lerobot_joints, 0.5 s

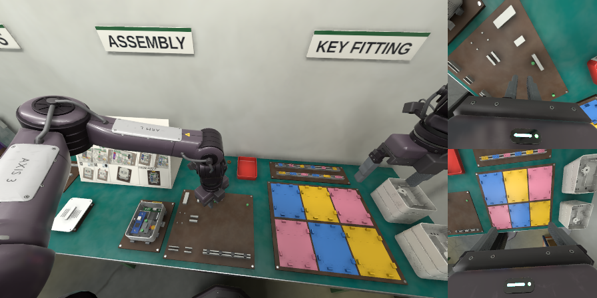R joints -11 132 16 114 -72 38 130, 413 -357 305, 0 0 -100, 0 -100 0, 110. L joints 96 25 -112 105 -70 0 39, 426 78 70, 0 0 -100, 77 -63 0, 19. Torso joints 739. Base. Camera 136 8 646, 70 8 -71, 11 -99 0
{"right_j1.pos": -10.7, "right_j2.pos": 132.0, "right_j3.pos": 16.4, "right_j4.pos": 114.0, "right_j5.pos": -72.1, "right_j6.pos": 37.6, "right_j7.pos": 130.4, "right_grip.pos": 100, "left_j1.pos": 95.6, "left_j2.pos": 25.2, "left_j3.pos": -112.0, "left_j4.pos": 104.6, "left_j5.pos": -69.8, "left_j6.pos": -0.1, "left_j7.pos": 39.3, "left_grip.pos": 17, "t1.pos": 739.3, "forward.pos": 0.0, "left.pos": 0.0, "turn_left.pos": 0.0}

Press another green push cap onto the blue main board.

{"right_j1.pos": -10.6, "right_j2.pos": 132.0, "right_j3.pos": 16.5, "right_j4.pos": 114.0, "right_j5.pos": -72.2, "right_j6.pos": 37.8, "right_j7.pos": 130.5, "right_grip.pos": 100, "left_j1.pos": 93.5, "left_j2.pos": 2.5, "left_j3.pos": -112.6, "left_j4.pos": 82.5, "left_j5.pos": -67.8, "left_j6.pos": 6.3, "left_j7.pos": 23.7, "left_grip.pos": 17, "t1.pos": 738.6, "forward.pos": 0.2, "left.pos": 0.0, "turn_left.pos": 0.0}
